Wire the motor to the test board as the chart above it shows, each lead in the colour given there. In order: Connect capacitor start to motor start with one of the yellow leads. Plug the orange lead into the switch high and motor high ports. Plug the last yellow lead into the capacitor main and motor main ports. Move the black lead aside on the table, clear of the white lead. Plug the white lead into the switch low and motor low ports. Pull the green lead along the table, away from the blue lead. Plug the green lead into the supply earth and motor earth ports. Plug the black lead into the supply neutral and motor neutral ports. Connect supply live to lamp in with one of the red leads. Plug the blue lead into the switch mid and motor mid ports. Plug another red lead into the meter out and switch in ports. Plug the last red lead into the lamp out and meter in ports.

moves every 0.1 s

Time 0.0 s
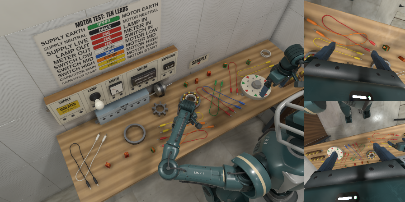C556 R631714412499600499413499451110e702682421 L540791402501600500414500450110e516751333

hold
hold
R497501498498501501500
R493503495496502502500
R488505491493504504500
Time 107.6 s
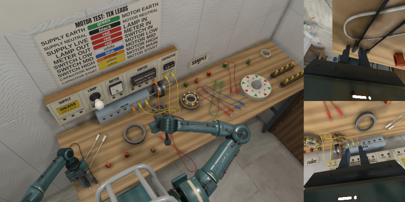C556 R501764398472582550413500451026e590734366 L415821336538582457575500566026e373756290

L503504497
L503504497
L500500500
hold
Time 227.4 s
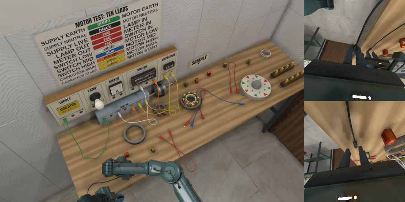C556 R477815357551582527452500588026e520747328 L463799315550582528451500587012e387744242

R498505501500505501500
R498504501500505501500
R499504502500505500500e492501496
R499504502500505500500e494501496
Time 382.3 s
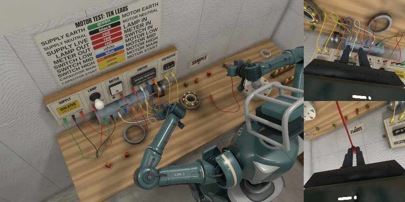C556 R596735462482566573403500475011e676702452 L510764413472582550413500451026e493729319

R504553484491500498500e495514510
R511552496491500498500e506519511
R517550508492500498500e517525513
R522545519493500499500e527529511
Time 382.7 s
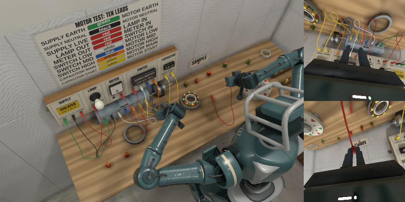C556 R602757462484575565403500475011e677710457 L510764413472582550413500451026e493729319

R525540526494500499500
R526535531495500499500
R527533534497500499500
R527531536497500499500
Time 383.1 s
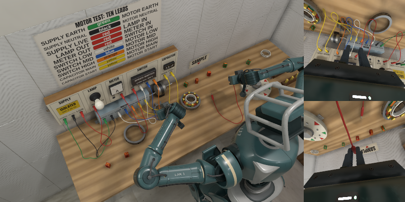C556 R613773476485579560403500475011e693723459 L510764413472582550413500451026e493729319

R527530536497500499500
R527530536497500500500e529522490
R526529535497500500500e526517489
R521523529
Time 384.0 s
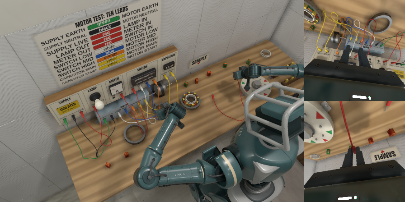C556 R627789496486582556403501475011e709736454 L510764413472582550413500451026e493729319

hold
hold
L509504505500501500500
L520508511500503500500
L532511517500505500500
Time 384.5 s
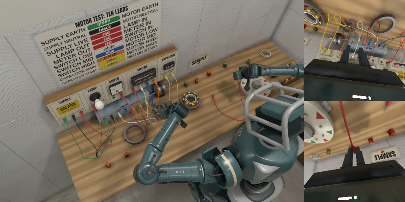C556 R627789496486582556403501475011e709736454 L515766417473582551412500453026e493728322

L540514521500506500500
L544517523500506500500e505481544
L544517524500507500500e508482546
L544517524500507500500e510486548
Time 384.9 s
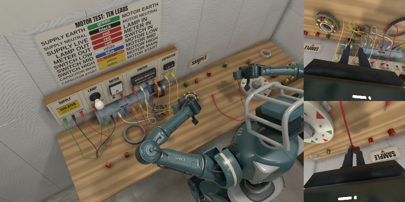C556 R627789496486582556403501476011e709736454 L534773427478582553408499462026e495720340

L544516524500507500500e513490549
L544516523501507500500e517493549
L543516523501507500500e519497548
L543516523500506499500e521500547
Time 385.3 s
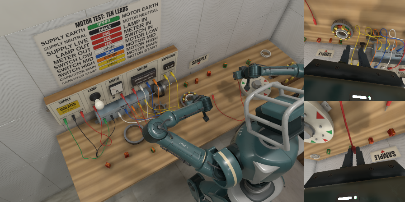C556 R627788496486582556403501475011e709736454 L553780437483582555404499471026e501717362

L544517524500506499500e524502546
L544517524500507500500e527504544
L544517524500507500500e528507541
L543518524500507500500e529510538
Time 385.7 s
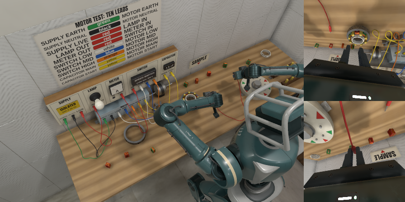C556 R627789496486582556403501476011e709736454 L572788447488582556402500480026e513719381

L542518524501507500500e531512535
L541519525501506500500e531513532
L540521525500506500500e532516530
L538523526500506500500e532519527
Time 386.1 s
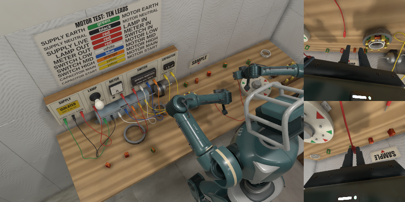C556 R627789496486582556403501475011e709736454 L589796458493582557401500489026e527725396

L533526528500505500500e530521523
L522532529500504500500e526525519
L511536529e519527514
L502532524501501500500e512524509
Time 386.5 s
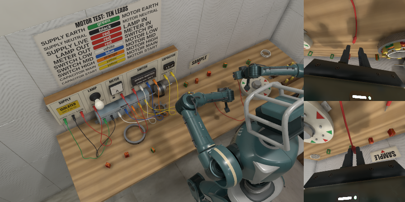C556 R627789496486582556403501475011e709736454 L598810470496582557400500493026e538735405

L499523517e507517505
L497512509
L498504503
hold
hold
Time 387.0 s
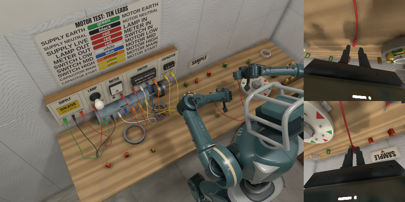C556 R627789496486582556403501475011e709736454 L598815473496582557400500494026e540740406

hold
hold
L499500501
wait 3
L500501500
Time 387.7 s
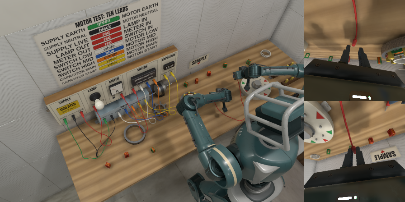C556 R627789496486582556403501475011e709736454 L597815474496582557400500494026e540740406

L500503500
L501505499500499499500
L501505498
L501505499
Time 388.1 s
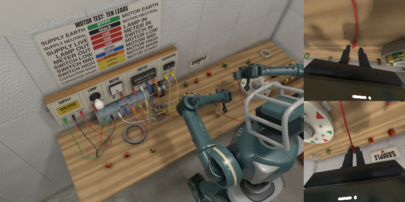C556 R627789496486582556403501475011e709736454 L598817473496582557400500493026e540741406

L501505499500499500500
L501506500
L501505501
L500505502
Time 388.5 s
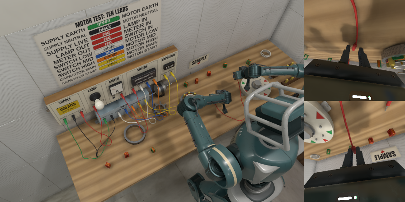C556 R627789496486582556403501475011e709736454 L598819474496582557400501492026e541743407

L500504503
L500504504
L500504504
L500504504
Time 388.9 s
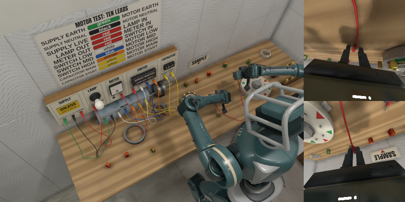C556 R627789496486582556403501475011e709736454 L598821475496582557400500492026e542744407

L500503504
L500503504500499500500
L500504504
L499504504
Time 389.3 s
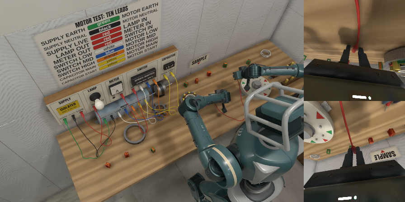C556 R627788496486582556403501475011e709736454 L598822476495582557400501491025e543746407

L500500500
hold
hold
hold
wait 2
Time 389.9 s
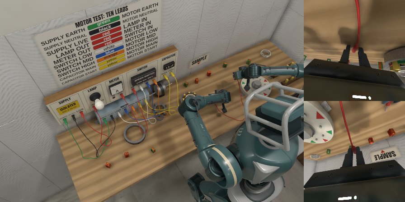C556 R627789496486582556403501475011e709736454 L598822476495582557400501491026e543746407

L499500500500500500474
hold
hold
hold
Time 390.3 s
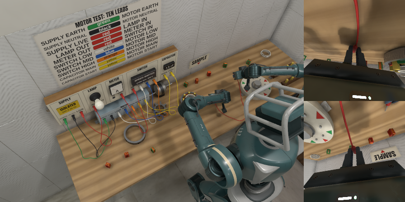C556 R627789496486582556403501475011e709736454 L598822476495582557400501491012e543746407

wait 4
R500499500 L500498500
R500496500 L500489500
R500492499 L500477499
R499486497 L499464496
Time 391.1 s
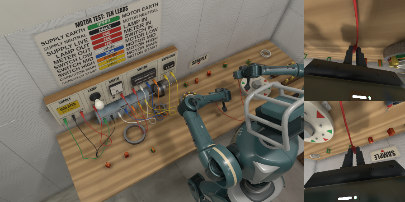C556 R627788496486582556403501475011e709735454 L598818476495582557400501491012e542743407

R497481493 L498454493e490471493
R494478486 L494451486e486466489
R492478479 L492453479e483467486
R490477476 L490455475e481469483
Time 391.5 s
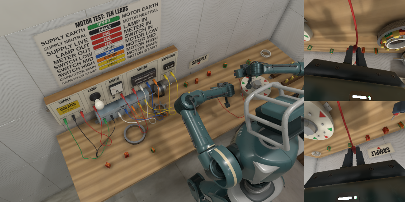C556 R625778490486582556403500475011e708732454 L595797470495582557400501491012e536730402

R489477474 L489456474e480471481
R489477473 L488457473e480473479
R489477473 L488457472e481473477
R489477473500500499500 L487458472499499500500
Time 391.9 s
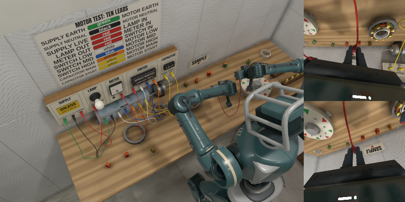C556 R620768478486582556403500475011e703725455 L591778459495582558400501491012e527718393

R489477475500499499500 L486458473499498500500
R489476479500497500500 L482457476500495500500
R489476485500495500500 L479458481500492500500
R492479497500492500500 L476466490499487500500
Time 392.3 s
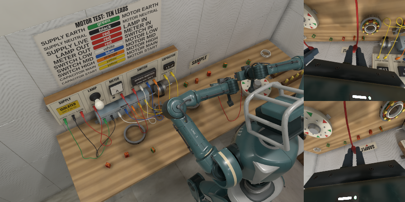C556 R615757469484582555404501471011e697718455 L583760448492582557401501485012e521709383

R495483509500490500500 L473475501499483500500e501485488
R498487517499488501500 L474483508500481501500
R500490520499488501500 L476488511500482501500
R500493517500491500500e512504496 L481492510500485500500
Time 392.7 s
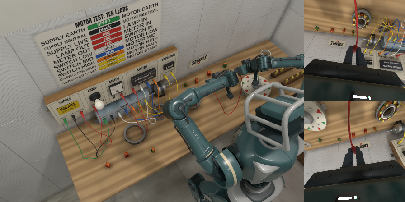C556 R614751475475582551410500456011e702721454 L572751450477582552408500460012e522704380

R500495512501494500500 L486495507500489500500
R500497506 L492497503501494500500
R500499502500499500500
hold
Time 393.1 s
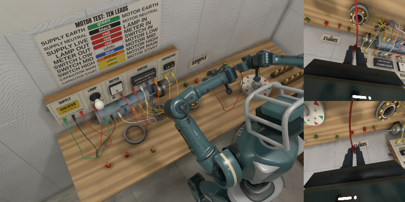C556 R614750478472582550413500451011e703721453 L568750452472582550413500451012e523703380

R500500500
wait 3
L501500501
hold
hold
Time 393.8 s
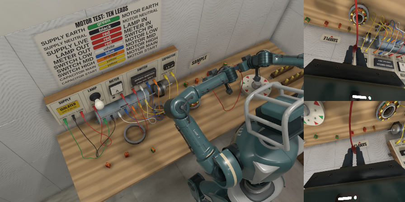C556 R614750478472582550413500451011e703721453 L569750452472582550413500451012e523703380

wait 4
B500502500
B501506500
B502510500
B502514500
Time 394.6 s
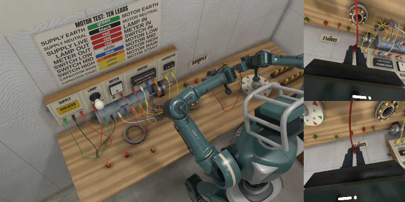C556 R612750477472582550413500451011e701721453 L567750452472582550413500451012e521703380

B502518500
B503521500
L499500499 B504524500
B504527500
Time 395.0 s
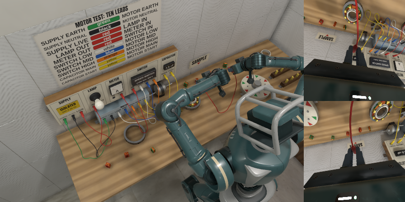C556 R604750474472582550413500451011e693721449 L558750448472582550413500451012e513703376

B504529500
B505532500
B505534500
B505536500
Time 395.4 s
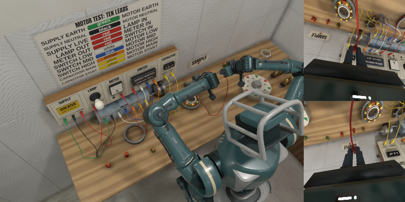C556 R591750469472582550413500451011e680721444 L546750443472582550413500451012e500703371

B506537500
L500500500 B506538500
B506538500
B506539500
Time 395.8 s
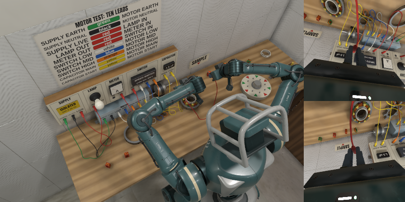C556 R576750463472582550413500451011e665721438 L530750438472582550413500451012e485704365

B506539500
B506539500
B505538500
B505536499
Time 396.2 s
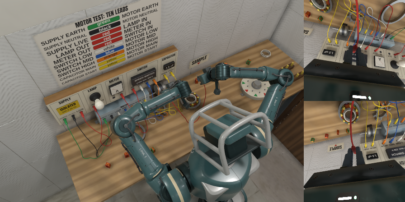C556 R560750457472582550413500451011e649721432 L514750431472582550413500451012e469704359

B505534499
B505533500
B505531500
B504528500
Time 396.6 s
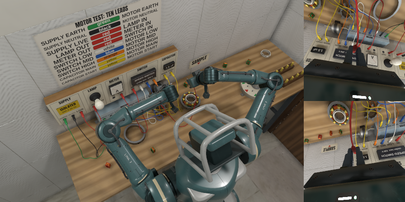C556 R547750452472582550413500451011e636721427 L501750426472582550413500451012e455704354

B504526500
B503523500
B503519500
B502515500
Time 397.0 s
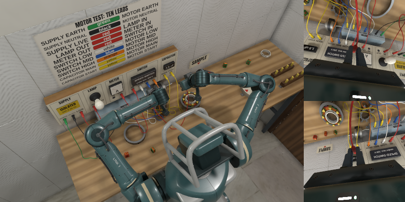C556 R537750448472582550413500451011e626721423 L491750423472582550413500451012e446704351

B502512500
B501508500
B501504500
hold
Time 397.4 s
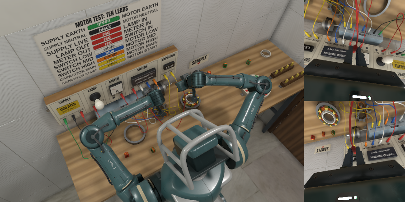C556 R534750447472582550413500451011e623721422 L488750421472582550413500451012e442704349

hold
hold
hold
hold
hold
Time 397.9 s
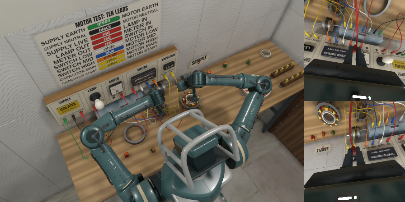C556 R534750447472582550413500451011e623721422 L488750421472582550413500451012e442704349

R496500498 L491500497498500503500
R492500495 L480500494496500507500
R486500492 L469500490494499511500
R483500490 L461499488493499514500
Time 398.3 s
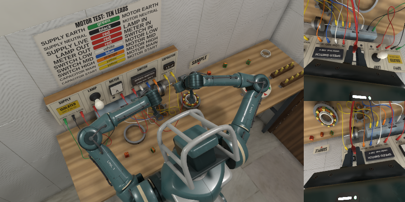C556 R529750444472582550413500451011e620719423 L478750418462581545414487451012e441703347

R482501489 L458500488492499515500
R483502489 L459501489491499515500e496495490
R486503491 L464504492491499516500
R489505493 L469508496491499516500
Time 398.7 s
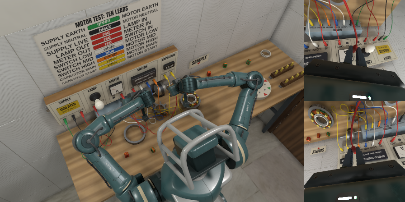C556 R523751440472582550413500451011e612716425 L462751414444575534420461454012e438702343

R491508495 L475514501491499516500
R494510497 L479517505491500515500
R497512498 L484521510492500515500
R499515499 L486525513492500515500
